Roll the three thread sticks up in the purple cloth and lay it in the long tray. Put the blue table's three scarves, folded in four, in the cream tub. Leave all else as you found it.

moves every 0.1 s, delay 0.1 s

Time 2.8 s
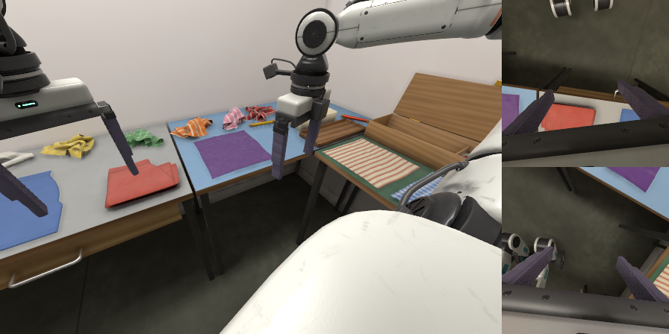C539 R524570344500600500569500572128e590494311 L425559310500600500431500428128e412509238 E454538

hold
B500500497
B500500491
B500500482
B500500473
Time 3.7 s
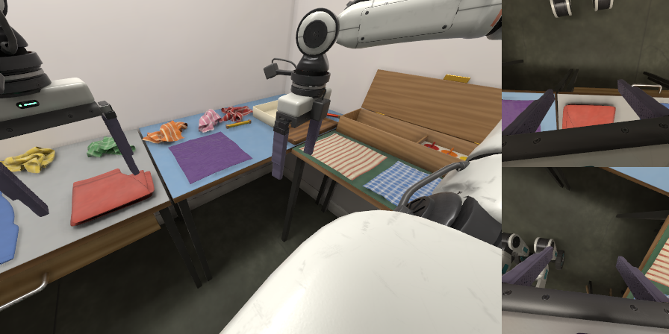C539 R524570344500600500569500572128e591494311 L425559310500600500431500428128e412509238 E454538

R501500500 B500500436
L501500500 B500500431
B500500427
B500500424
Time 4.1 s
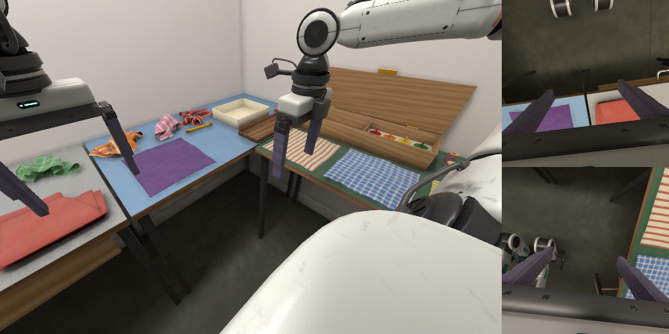C539 R524570344500600500569500572128e591494311 L425559310500600500431500428128e413509238 E454538

B500500422
B500500422
B500500422
B500500423
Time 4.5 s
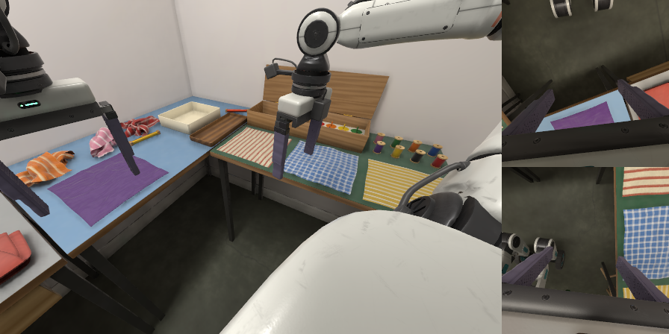C539 R524570344500600500569500572128e591494311 L425559310500600500431500428128e413509238 E454538

B500500425
B500500428
B500500432
B500500438
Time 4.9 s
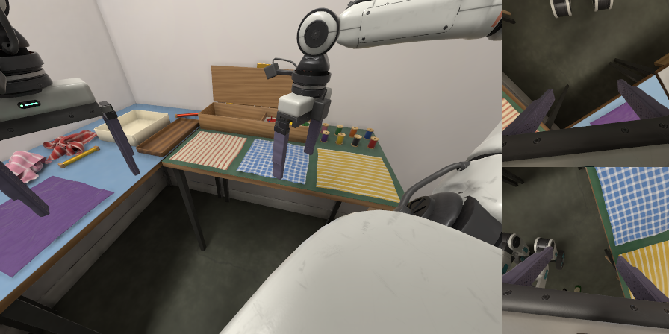C539 R524570344500600500569500572128e591494311 L425559310500600500431500428128e413509238 E454538

B500500444
B500500451
L499500500 B500500458
B500500466
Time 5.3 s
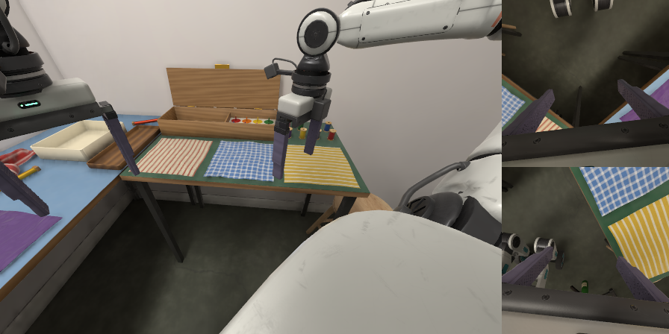C539 R524570344500600500569500572128e591494311 L425559310500600500431500428128e412509238 E454538

R499500500 B500500475
B500500484
R499500500 L499500499 B500500493
B503500499
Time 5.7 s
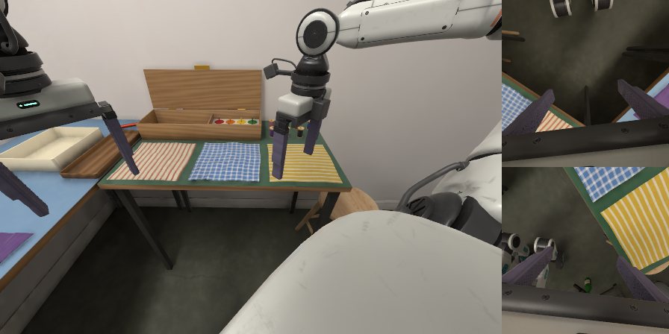C539 R524570344500600500569500572128e590494311 L425559310500600500431500428128e412509238 E454538

B510500501
B519500500
B528500500
B536500500
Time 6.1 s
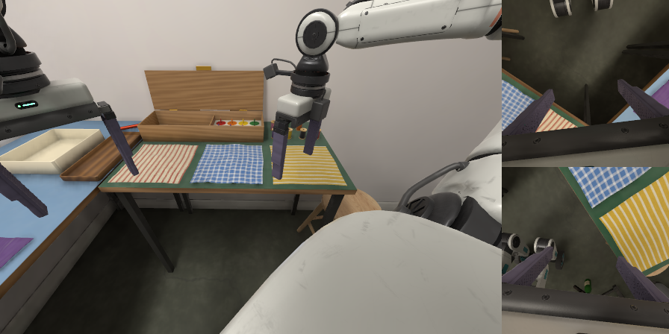C539 R524570344500600500569500572128e591494310 L425559310500600500431500428128e413509237 E454538

B543500500
B549500500
B554500500
B559500501
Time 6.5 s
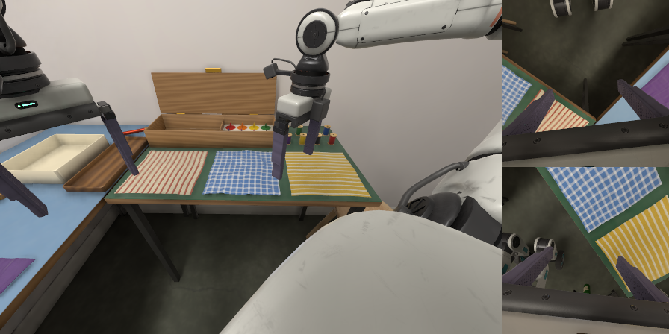C539 R524570344500600500569500572128e590494311 L425559310500600500431500428128e412509238 E454538

B563500501
B565500500
B567500500
B568500500
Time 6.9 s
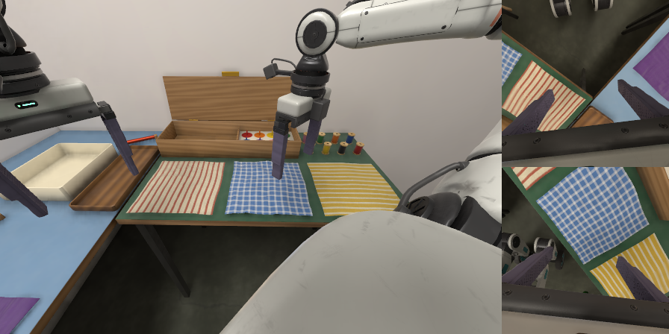C539 R524570344500600500569500572128e590494311 L425559310500600500431500428128e412509238 E454538

B568500501
B566500501
B564500500
B560500500
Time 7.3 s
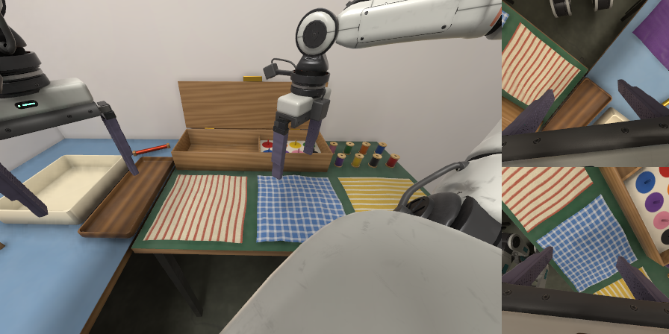C539 R524570344500600500569500572128e590494311 L425559310500600500431500428128e412509238 E454538

B555500500
B550500500
B544500500
B537500501
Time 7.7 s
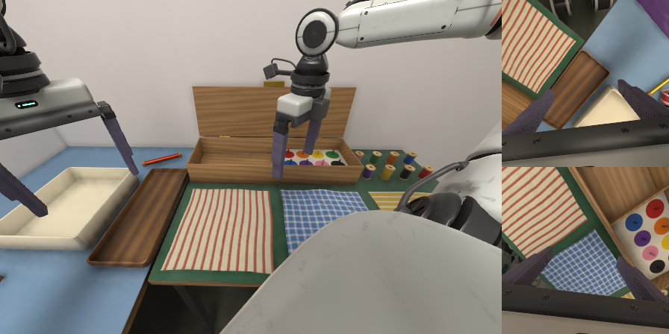C539 R524570344500600500569500572128e592494309 L425559310500600500431500428128e414509236 E454538

B530500501
B522500500
B513500500
hold
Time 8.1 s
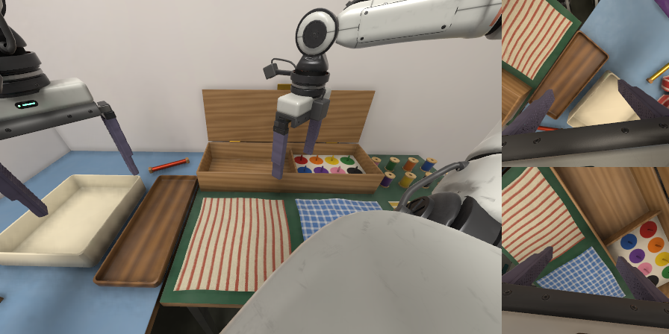C539 R524570344500600500569500572128e591494310 L425559310500600500431500428128e413509237 E454538

B500500506
B500500516
B500500528
R498500500 B500500539
